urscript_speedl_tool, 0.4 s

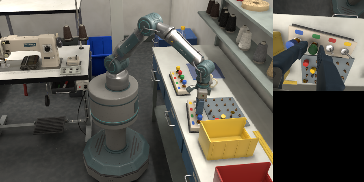R 340 947 1228, -1 100 0, 13 0 99, 33. Camera 1025, 0 56 83, 100 0 0

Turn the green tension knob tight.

speedl(in_tool([0.031, -0.012, 0.001, 0.01, 0.01, -2.19]), a=5)
rq_move(161)
